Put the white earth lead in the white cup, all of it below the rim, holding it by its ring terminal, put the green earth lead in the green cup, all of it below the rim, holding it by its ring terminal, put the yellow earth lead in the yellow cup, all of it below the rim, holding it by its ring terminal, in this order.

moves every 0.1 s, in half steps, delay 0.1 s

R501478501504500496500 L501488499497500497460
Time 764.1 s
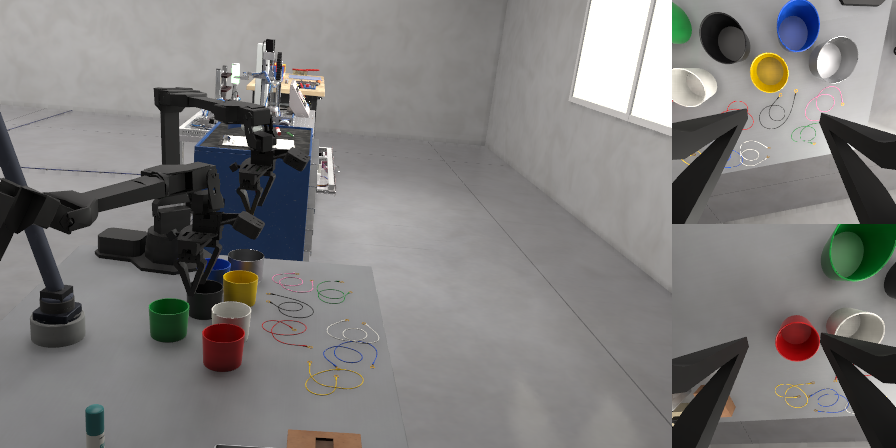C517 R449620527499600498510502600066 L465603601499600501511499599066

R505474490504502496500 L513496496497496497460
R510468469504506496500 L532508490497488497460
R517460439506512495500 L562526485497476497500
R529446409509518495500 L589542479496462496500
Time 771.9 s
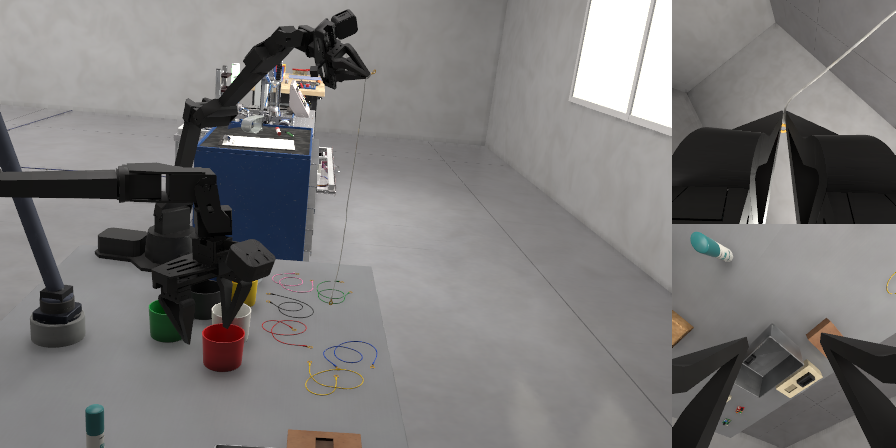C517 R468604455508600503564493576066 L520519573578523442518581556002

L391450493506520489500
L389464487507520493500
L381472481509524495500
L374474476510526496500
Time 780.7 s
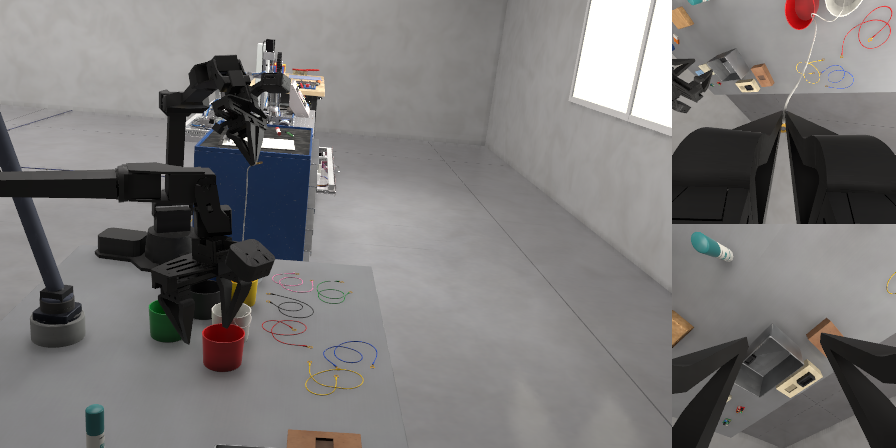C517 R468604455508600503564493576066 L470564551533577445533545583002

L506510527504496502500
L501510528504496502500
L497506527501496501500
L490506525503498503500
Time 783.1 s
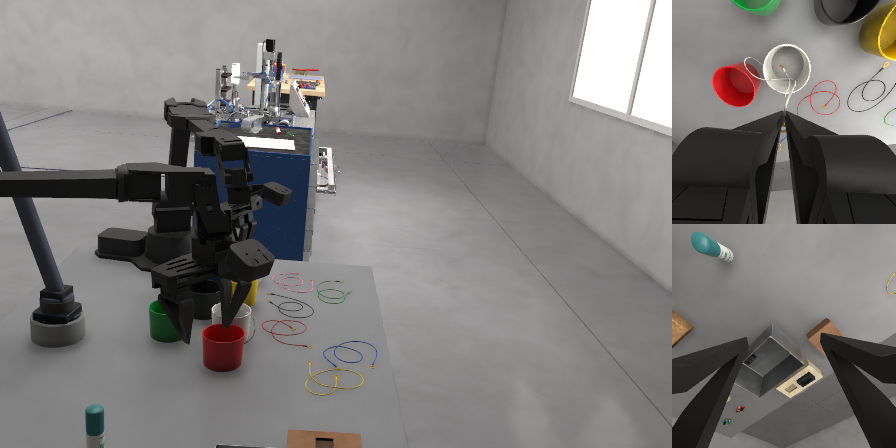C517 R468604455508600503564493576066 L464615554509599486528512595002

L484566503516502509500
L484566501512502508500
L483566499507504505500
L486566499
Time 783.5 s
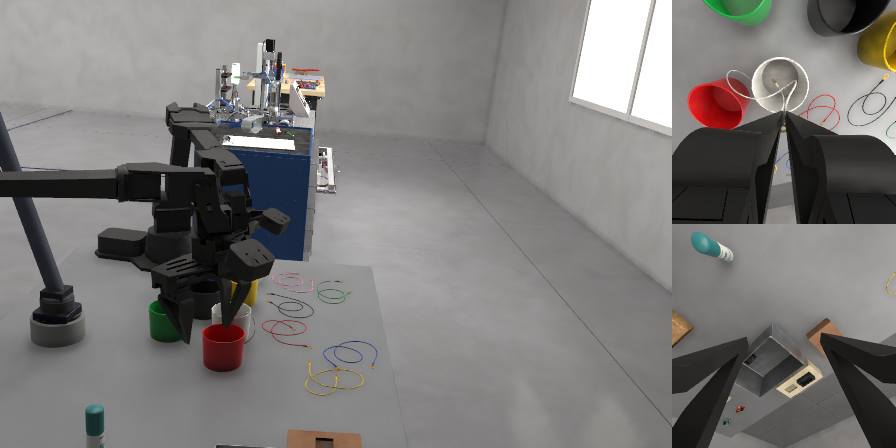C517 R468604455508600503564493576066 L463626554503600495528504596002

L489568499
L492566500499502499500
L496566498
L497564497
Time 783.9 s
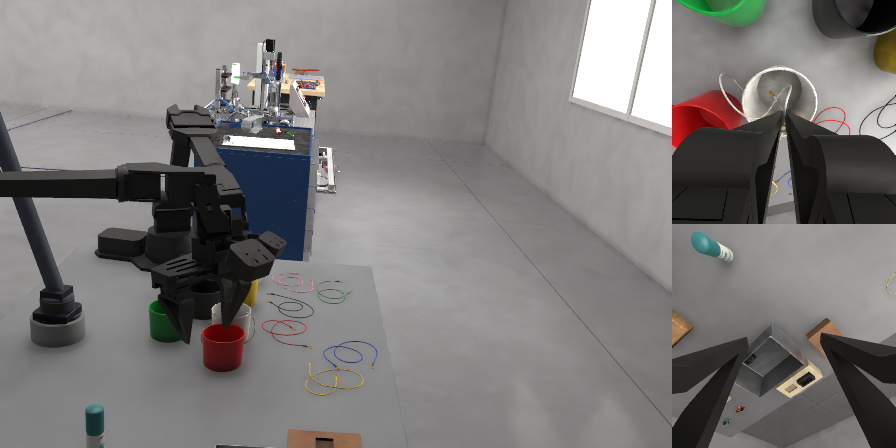C517 R468604455508600503564493576066 L461638555503600496529504596002

L499562496
L497552494
L497538494
L497520494
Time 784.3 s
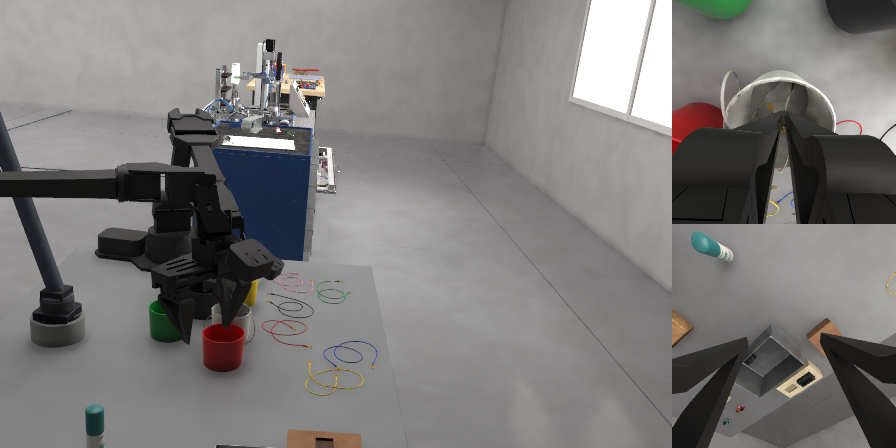C517 R468604455508600503564493576066 L461648555503600496529503596002

hold
hold
L497496497
hold
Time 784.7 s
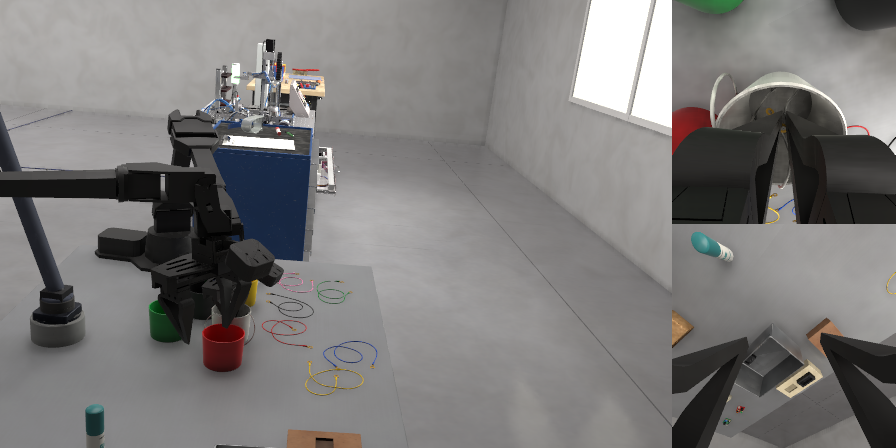C517 R468604455508600503564493576066 L461650555503600496529503596002

L499488496
L501458489495500497500
L505422485490500495500
L505382482486500494500
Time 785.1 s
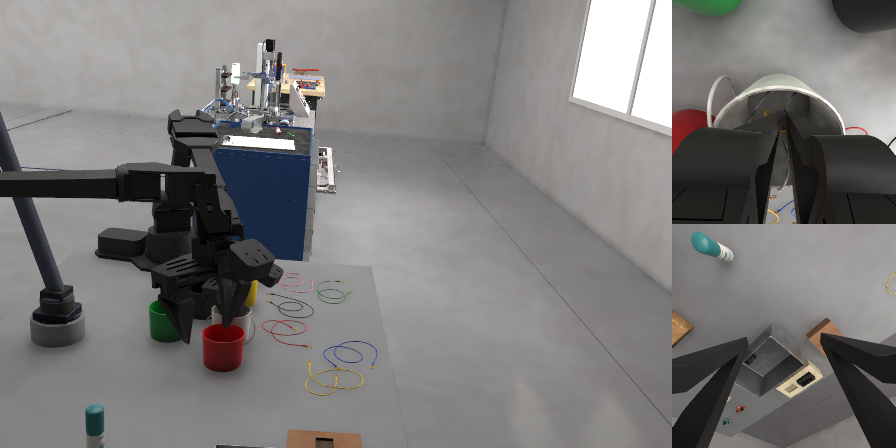C517 R468604455508600503564493576066 L461651555502600497529502596002

L508346482
L513330488486498494500
L520326493486496494500
L526324493478496487500
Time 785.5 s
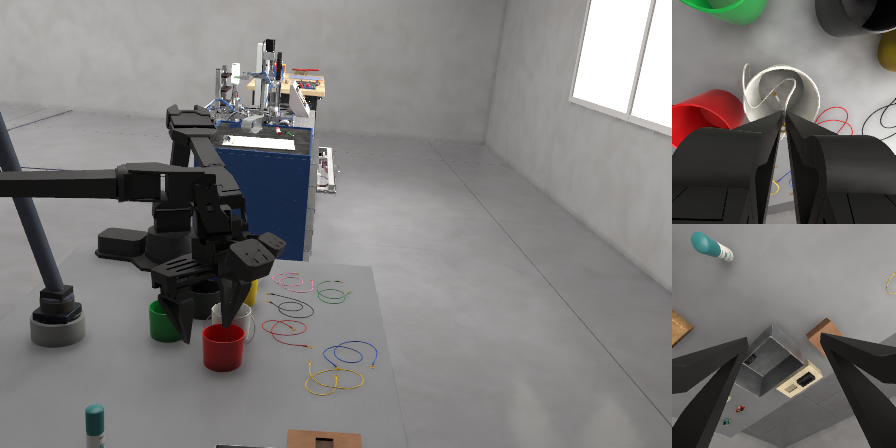C517 R468604455508600503564493576066 L462634554503600494529504596002

L529322493468496483500
L527320494459496478500
L523320498456496475500
L517318501455496473500
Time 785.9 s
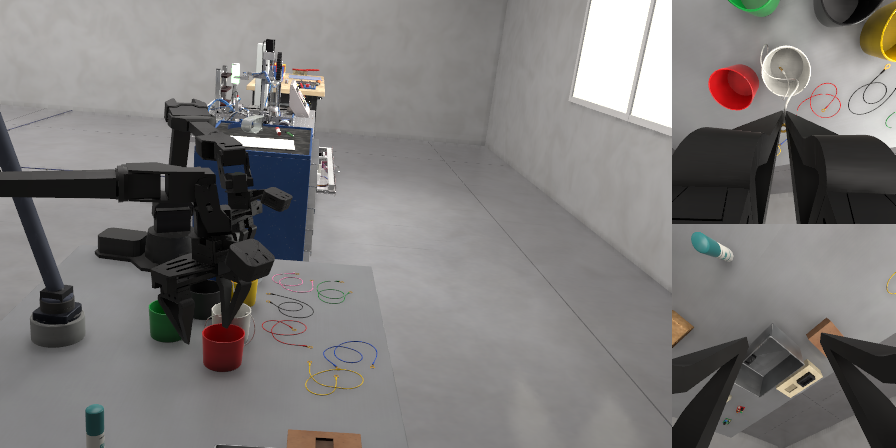C517 R468604455508600503564493576066 L465613554509598483528514595002

L510318502455498473500
L505318503455498473500
L503318506453498475500
L498320510453498475500
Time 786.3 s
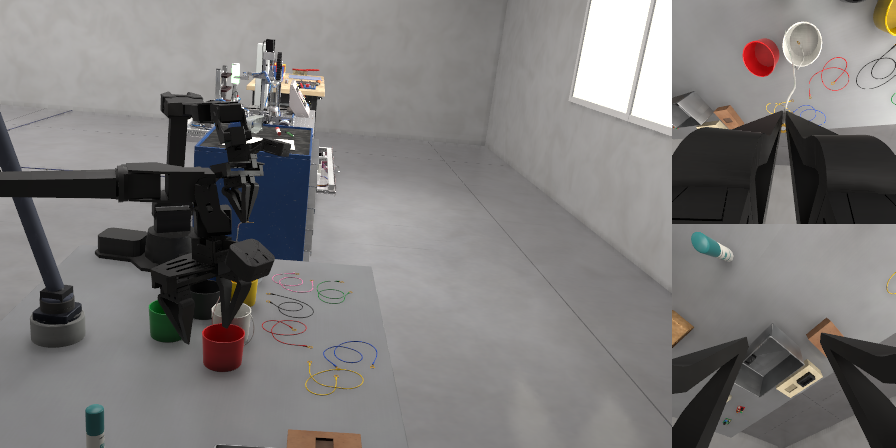C517 R468604455508600503564493576066 L466591554520591465529529591002

L495318512453498475500
L492318515453498475500
L491316516453500475500
L491318516455500473500
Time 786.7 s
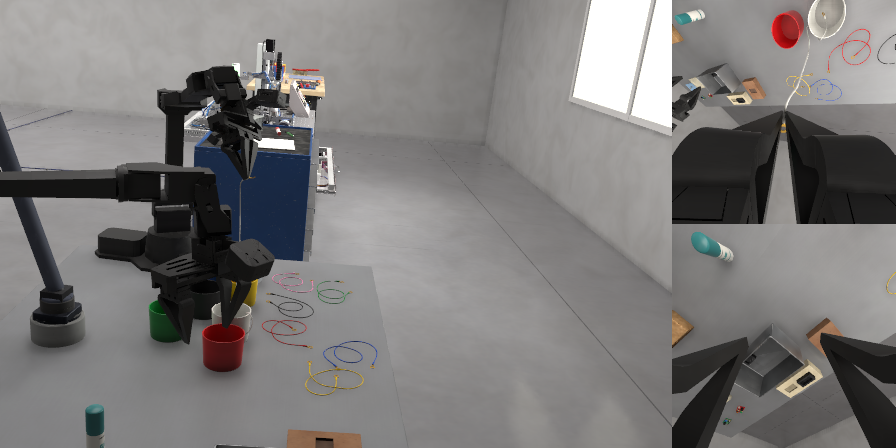C517 R468604455508600503564493576066 L466568554530580448533543584002

L488318516455500473500
L488318516455500473500
L486320518455500473500
L489330515456500475500
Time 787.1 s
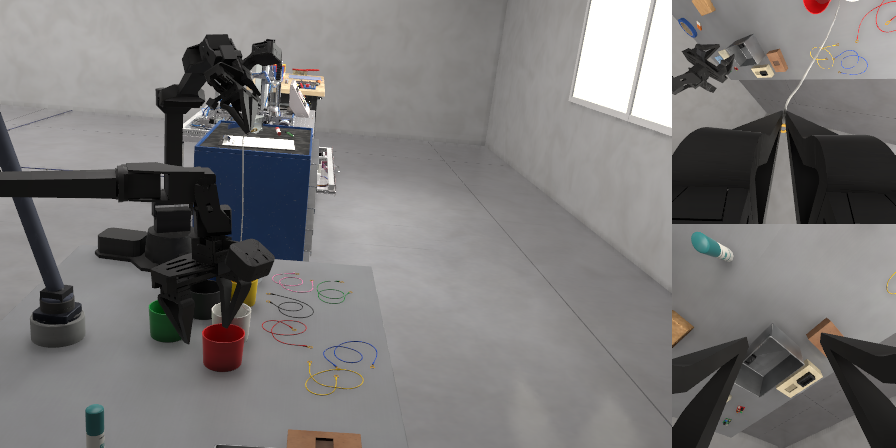C517 R468604455508600503564493576066 L466546555539564434538554575002

L492342512457500476500
L492356510462500478500
L493374507467502481500
L494402505474502486500
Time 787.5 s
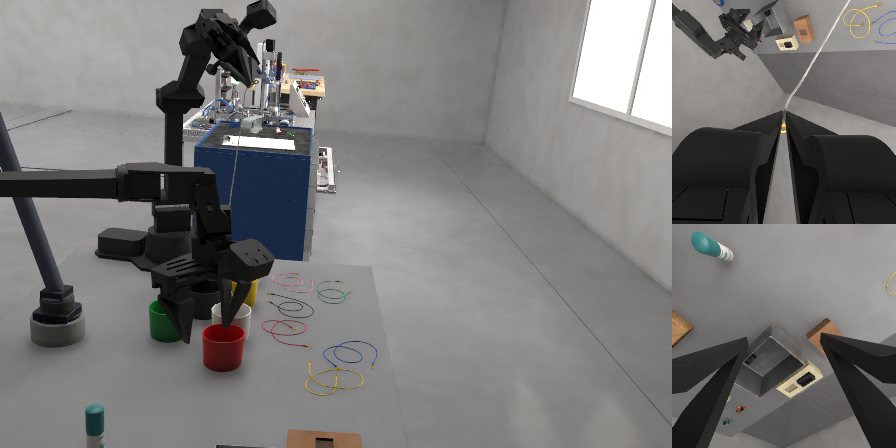C517 R468604455508600503564493576066 L465525556545546423545563564002

L493424507479502489500
L494446508
L495462507
hold
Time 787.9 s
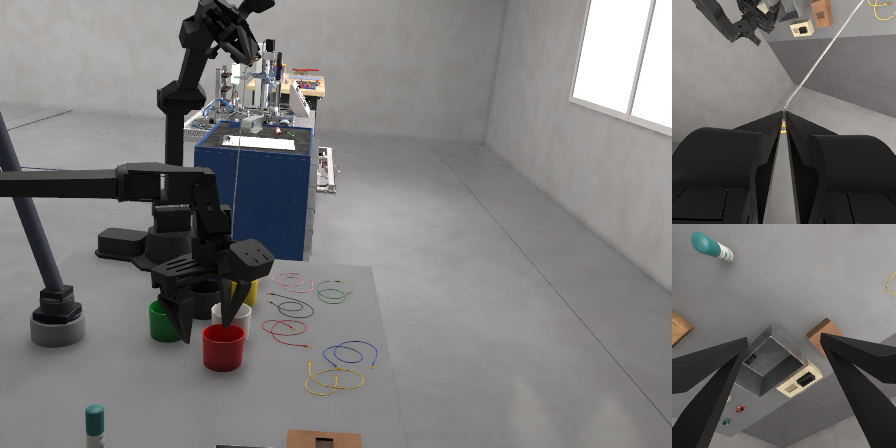C517 R468604455508600503564493576066 L465516556546537419548566558002

hold
hold
hold
hold
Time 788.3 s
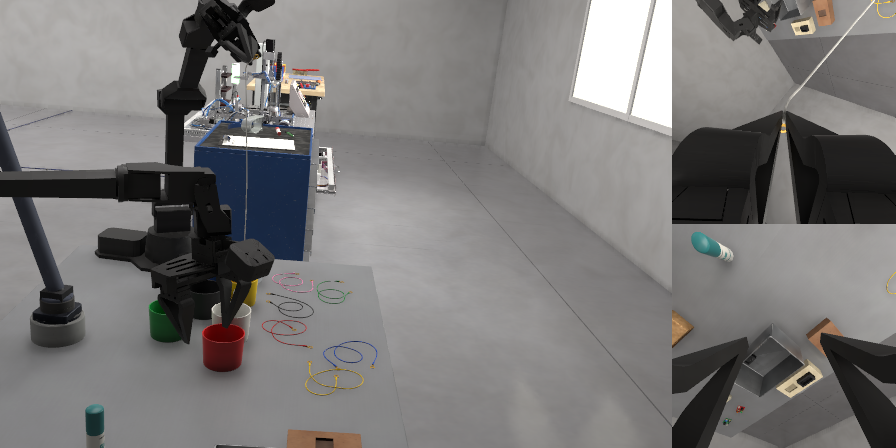C517 R468604455508600503564493576066 L465516556546537419548566558002

hold
hold
hold
hold
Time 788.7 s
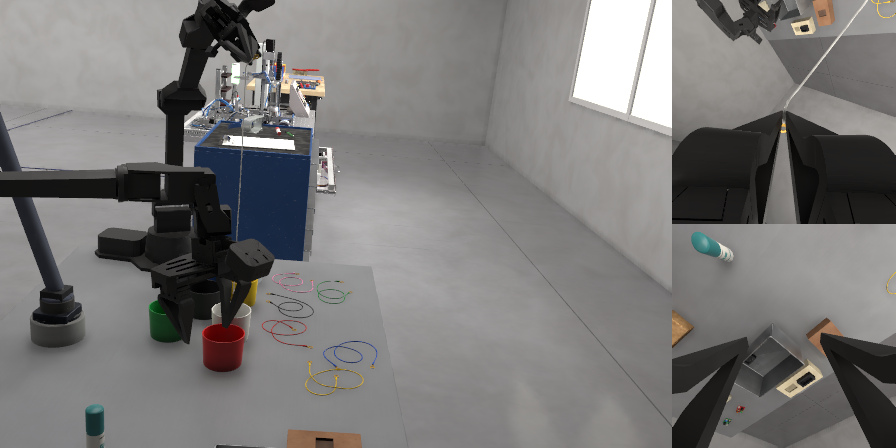C517 R468604455508600503564493576066 L465516556546537419548566558002

hold
hold
hold
hold
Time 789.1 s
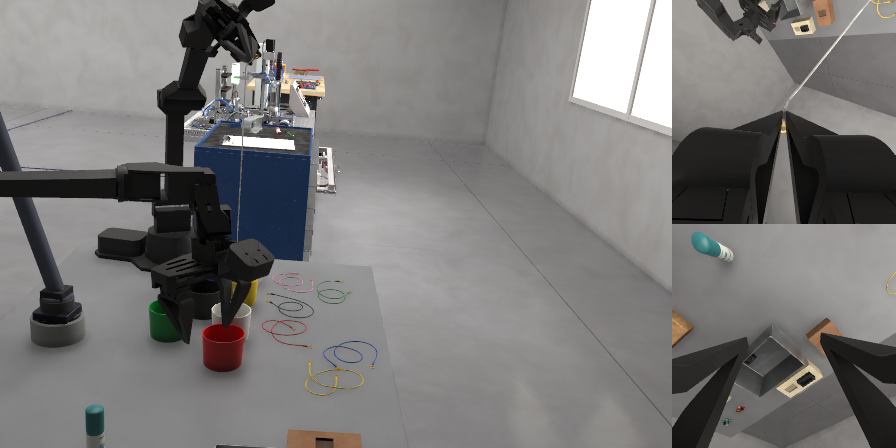C517 R468604455508600503564493576066 L465516556546537419548566558002

hold
hold
hold
hold
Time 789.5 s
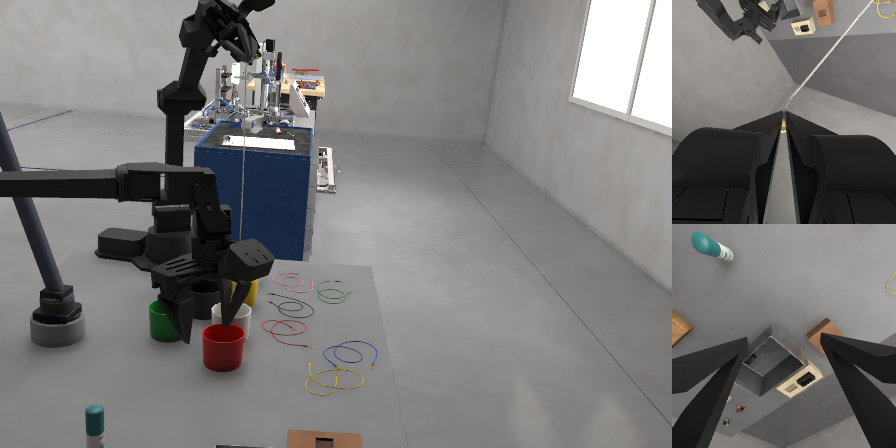C517 R468604455508600503564493576066 L465516556546537419548566558002

hold
hold
hold
hold
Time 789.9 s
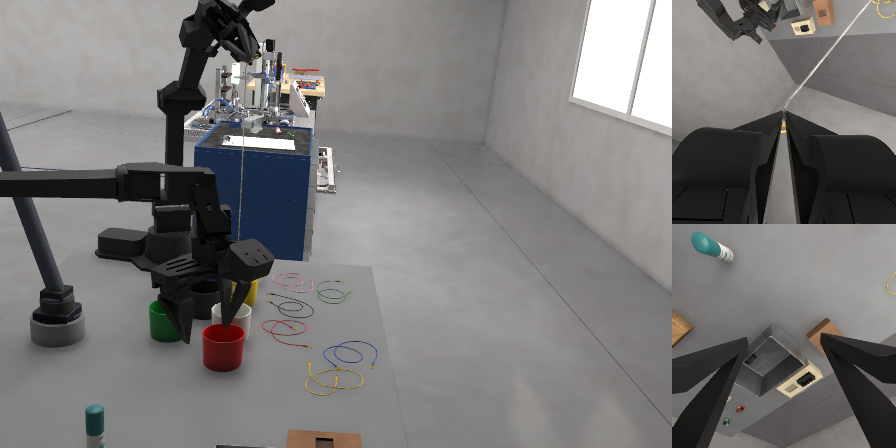C517 R468604455508600503564493576066 L465516556546537419548566558002

hold
hold
hold
hold
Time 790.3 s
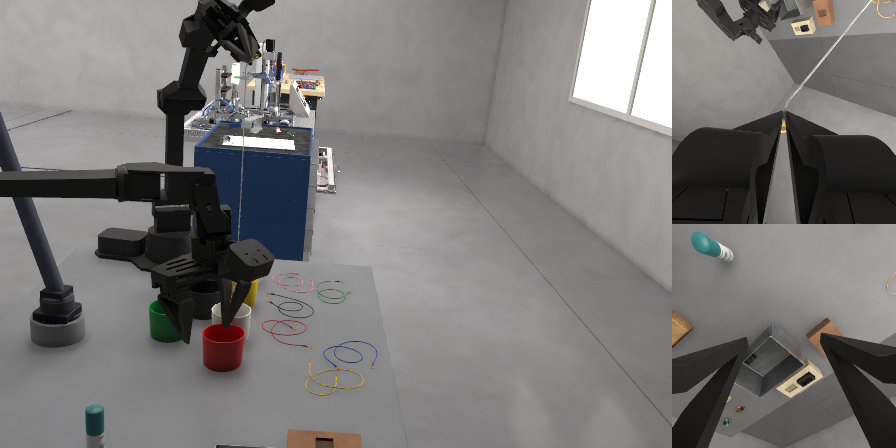C517 R468604455508600503564493576066 L465516556546537419548566558002

hold
hold
hold
L491498511500500500500
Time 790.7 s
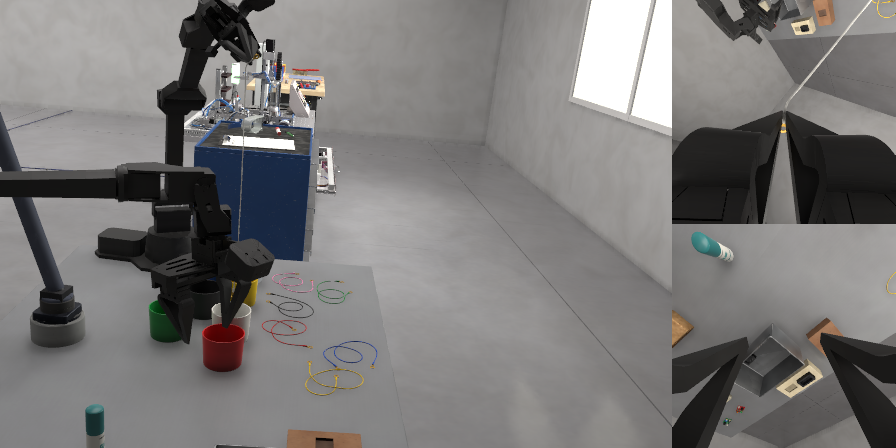C517 R468604455508600503564493576066 L465516556546537419548566558002

L485518513504502502500
L475542514512504505500
L465554518514506506500
L461560513518506508500
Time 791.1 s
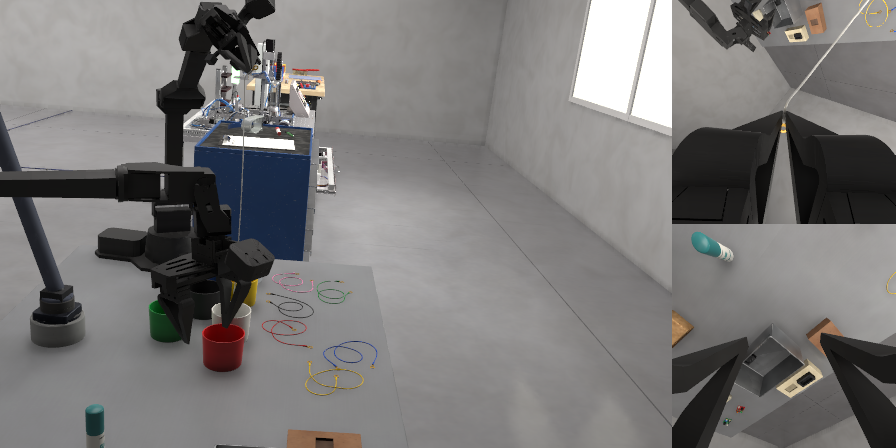C517 R468604455508600503564493576066 L464522556545542421546564561002

L470566508519506510500
L500570492519500510500
L527572476519496510500
L532578466521498511500
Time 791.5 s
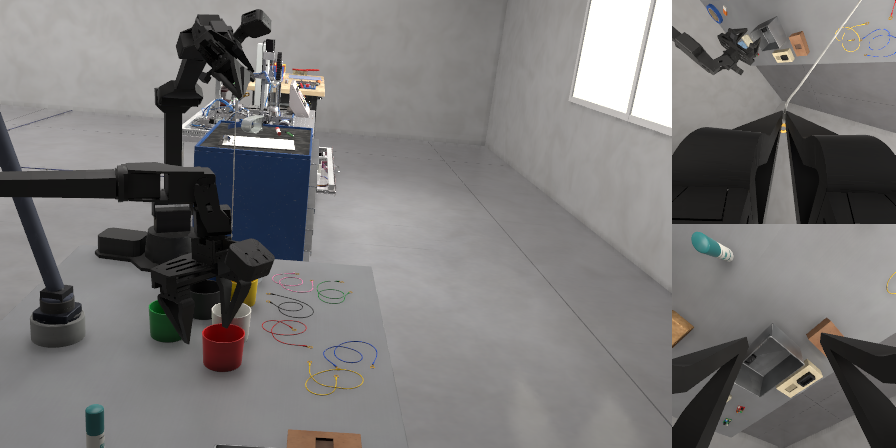C517 R468604455508600503564493576066 L461534555540554426544560567002

L522586467522500513500
L492568491518502511500
L465558512515506508500
L456554526515506508500
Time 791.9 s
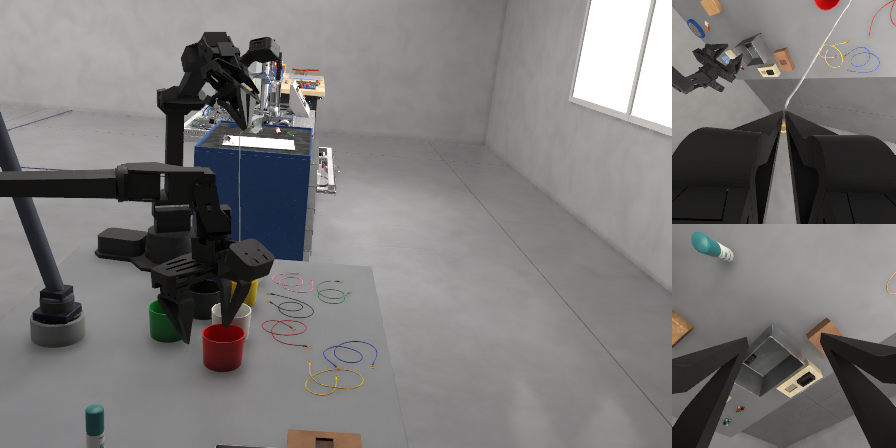C517 R468604455508600503564493576066 L465549551536566434540553575002

L456544537512504505500
L474538542511500506500
L491540541511498506500
L500540535511496506500
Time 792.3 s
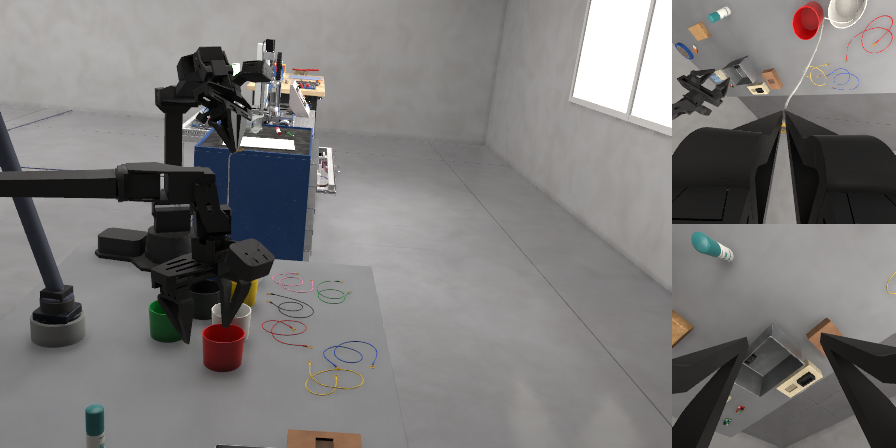C517 R468604454508600503564493576066 L459560554531574440539547579002

L507540532511494506500
L513544526511492506500
L519548521511490509500
L525548515511486512500
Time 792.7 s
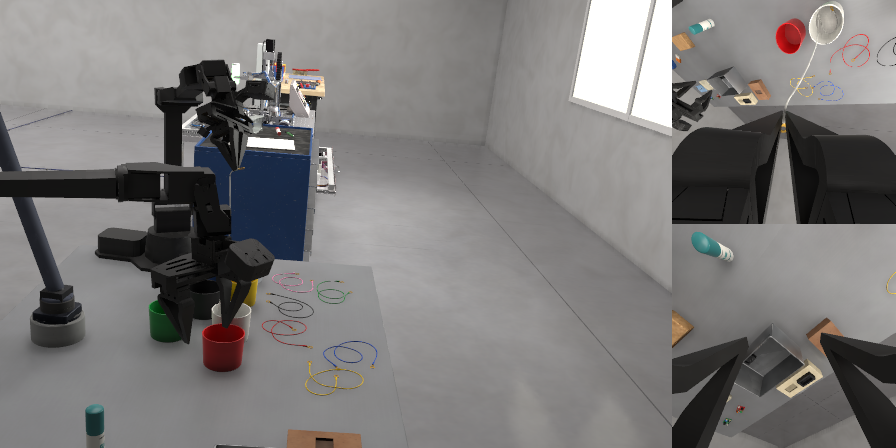C517 R468604454508600503564493576066 L460569558529580447535542584002

L532550509511482515500
L534552502509478516500
L533548498508476517500
L529548493506474516500
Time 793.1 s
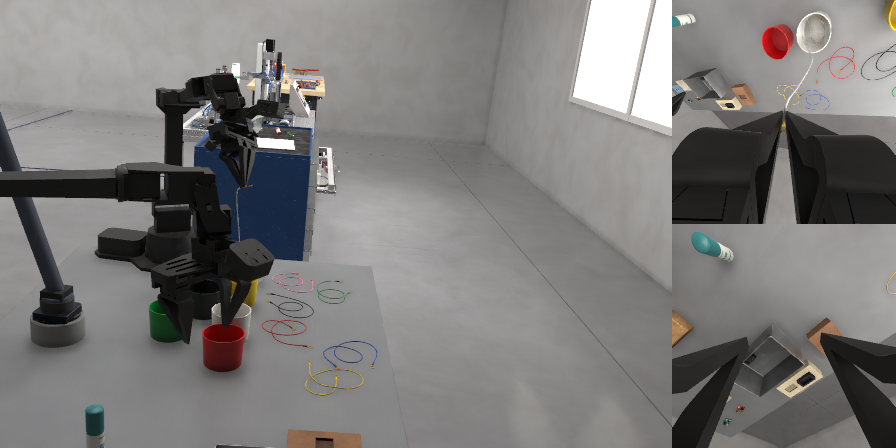C517 R468604454508600503564493576066 L465578559526585455523539589002

L525550489508474517500
L517548482508474517500
L508548479508476517500
L501546480506474519500
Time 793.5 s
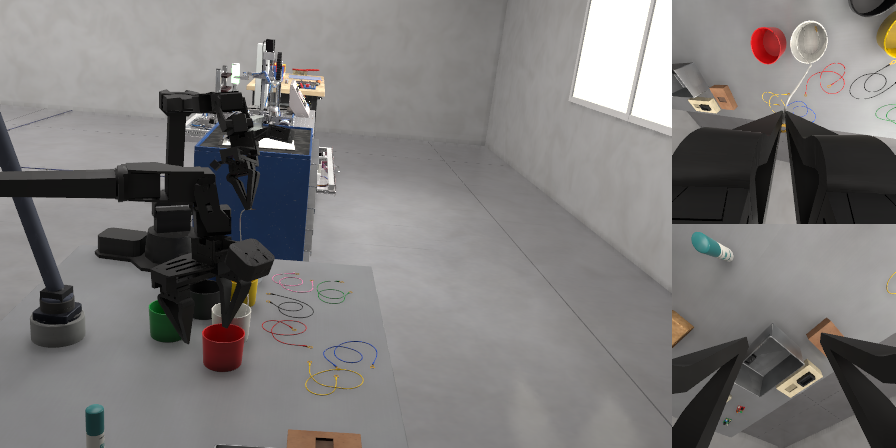C517 R468604454508600503564493576066 L467589557522591464506535593002

L494546481506472519500
L487552482509470519500
L481558485509468519500
L479564489512466519500
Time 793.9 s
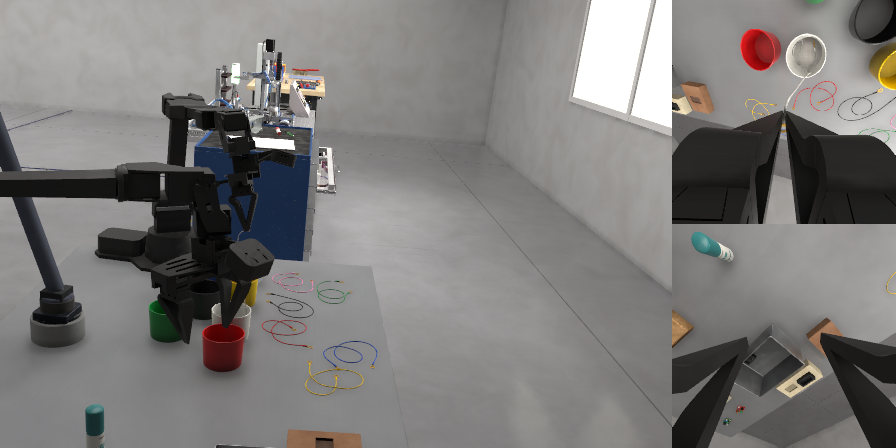C517 R468604454508600503564493576066 L467600555516595474487529595002

L480568496512464519500
L479576503515462519500
L480578505516460518500
L479580503518460517500
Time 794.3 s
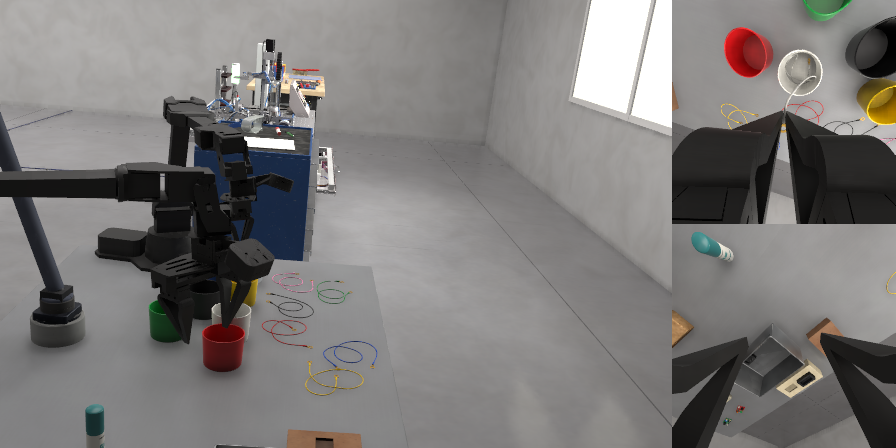C517 R468604454508600503564493576066 L464612554510598483464519591002

L480582502518458517500
L483584499511458512500
L487584498504460507500
L490584495500462503500
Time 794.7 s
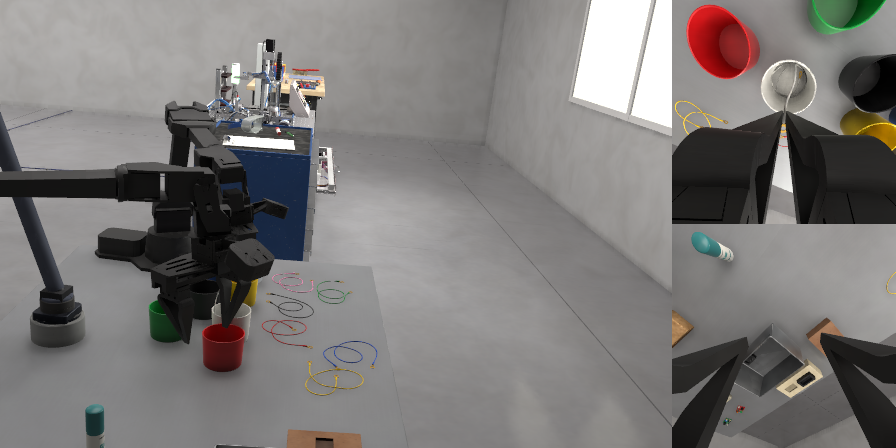C517 R468604454508600503564493576066 L462626555504600494442507581002

L492582494499464501500
L495582494497466500500
L497578494497470500500
L499566496497478500500
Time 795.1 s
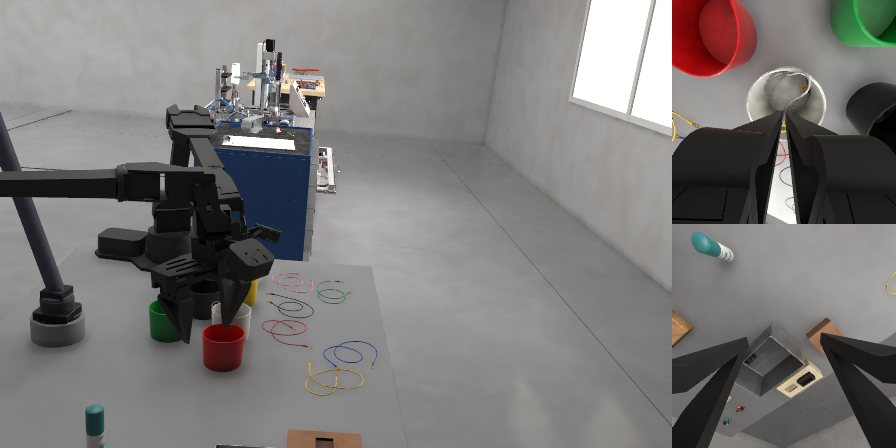C517 R468604454508600503564493576066 L461640555504600495426506567002

L499550496497484500500
L499530496
hold
hold
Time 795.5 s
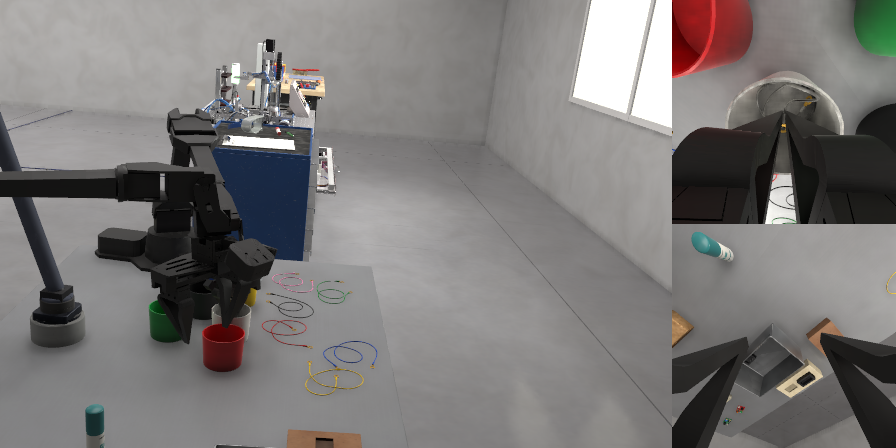C517 R468604454508600503564493576066 L461649554504600495420506560002

hold
L500500497
L501506499
L501510499
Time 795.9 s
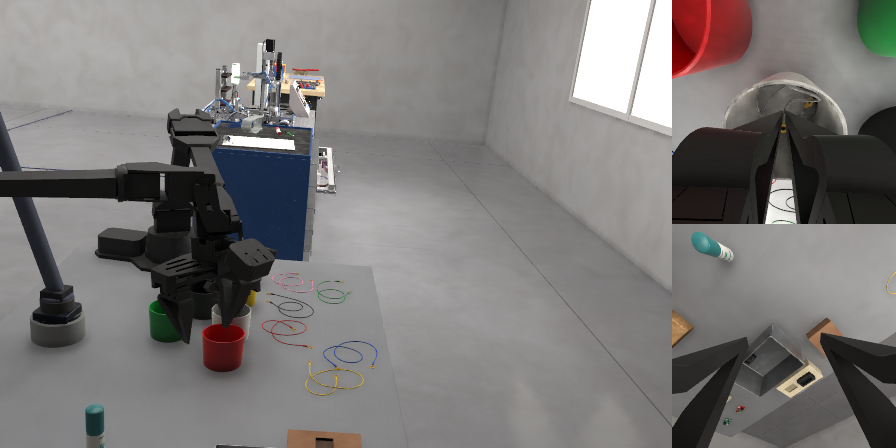C517 R468604454508600503564493576066 L461650554504600495420506560002

L501508499497498500512
L501504499
hold
hold
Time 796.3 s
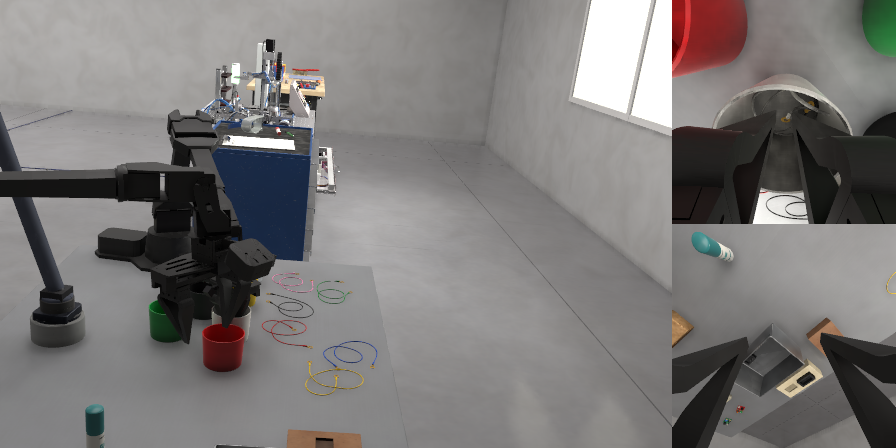C517 R468604454508600503564493576066 L461652554503600494420506560014

hold
hold
hold
L504488499
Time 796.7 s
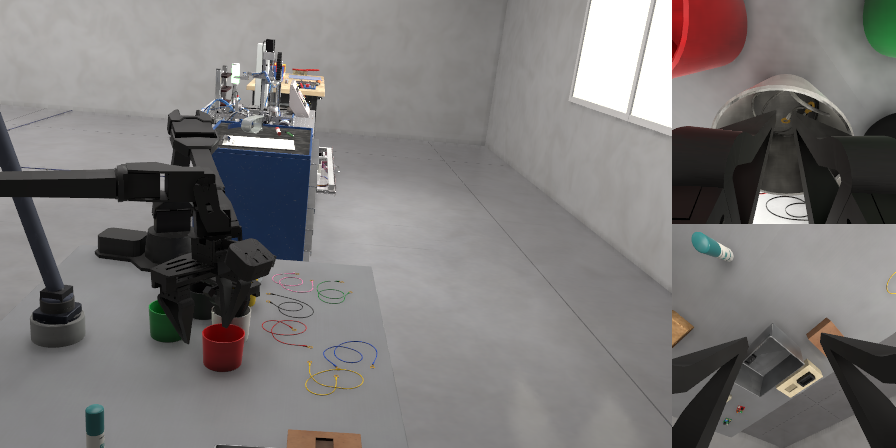C517 R468604454508600503564493576066 L461652554504600494420506560014

L503464497496500498500
L504432496495500497500
L507390493
L516356497492502494500
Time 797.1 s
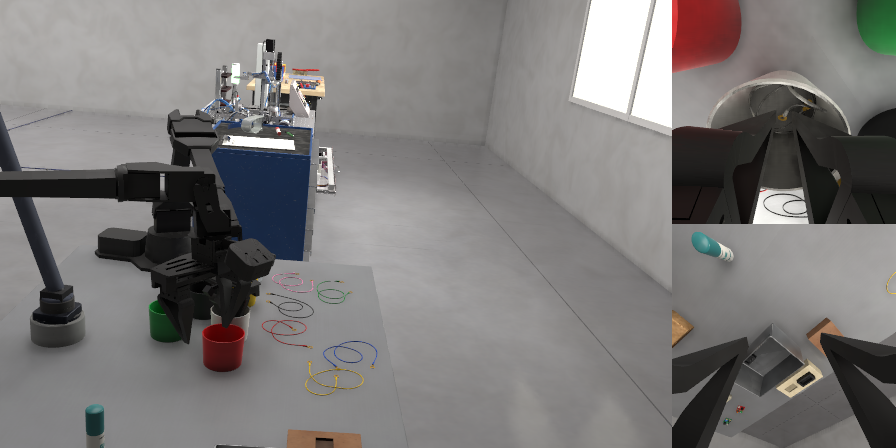C517 R468604454508600503564493576066 L460651556502600496420504560014

L537358520492502494500
L559386554495500494500
L585420582
L600446599495494494500
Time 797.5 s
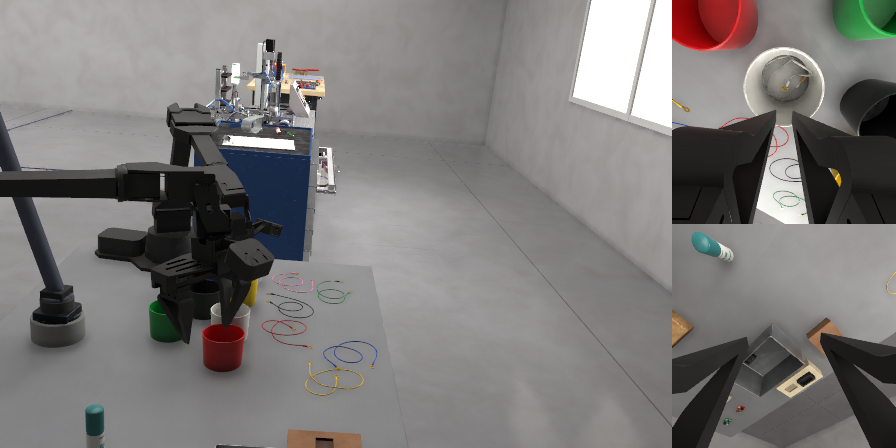C517 R468604454508600503564493576066 L464635560503600496421505562014

L600464609497492497500
L600472612
L600474609500494497500
L603476609
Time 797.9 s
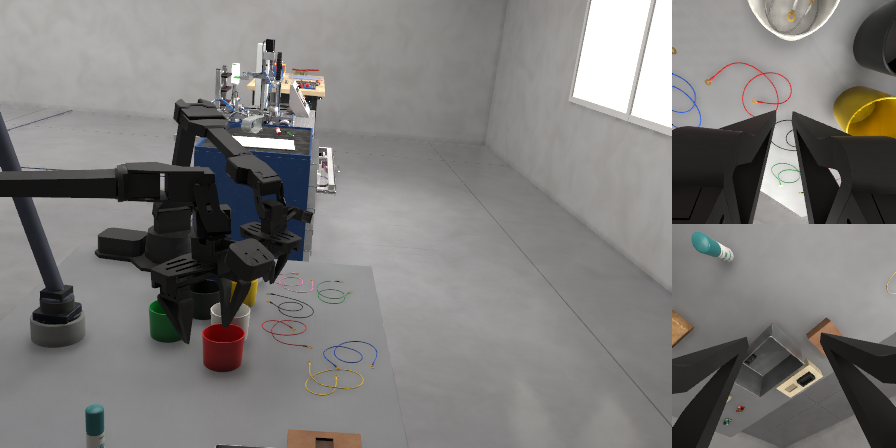C517 R468604454508600503564493576066 L480633576503600497420504559014

L603480609500496497500
L603486609500496497500
L603498606
L604516603
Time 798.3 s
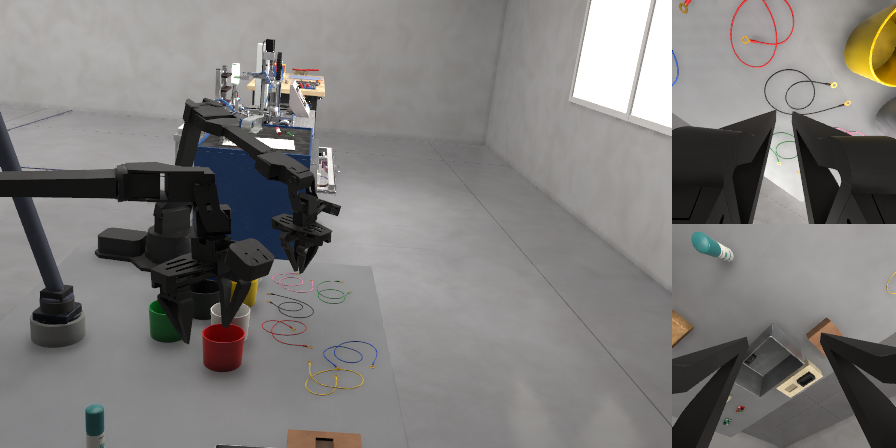C517 R468604454508600503564493576066 L495633594502600499419502558014

L604532600500496497500
L602540599
L601542595499494496500
L598540592499492496500
